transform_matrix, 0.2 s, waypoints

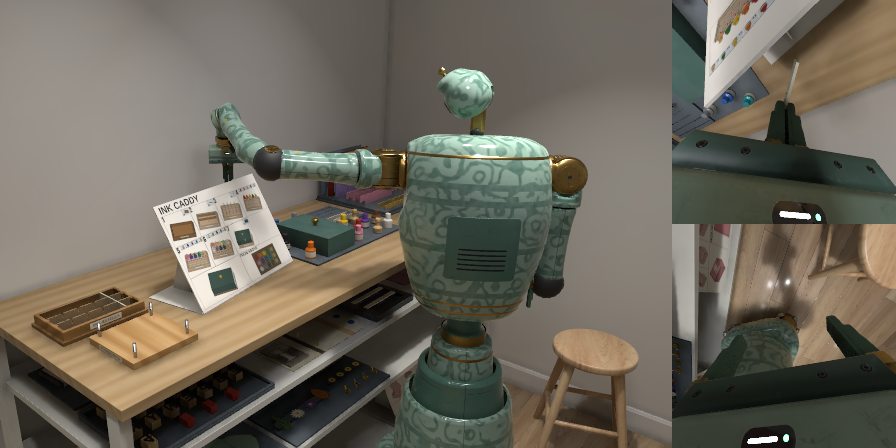R 350 -215 656, 0 0 -100, 0 -100 0, 110. L 254 723 1071, 10 2 -99, -22 98 0, 2. Base. Camera -1565 289 1573, 94 5 -32, 6 -100 2
right matrix: 1.000 0.000 -0.003 0.350 0.000 -1.000 -0.001 -0.215 -0.003 0.001 -1.000 0.656; gripper: 0.110
left matrix: -0.970 -0.220 0.104 0.254 -0.219 0.975 0.024 0.723 -0.107 0.001 -0.994 1.071; gripper: 0.002
base: 0.000 0.000 0.000

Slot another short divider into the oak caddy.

right matrix: 1.000 0.000 -0.003 0.351 0.000 -1.000 -0.001 -0.215 -0.003 0.001 -1.000 0.656
left matrix: -0.959 -0.263 0.102 0.239 -0.261 0.965 0.029 0.732 -0.106 0.001 -0.994 1.072; gripper: 0.000
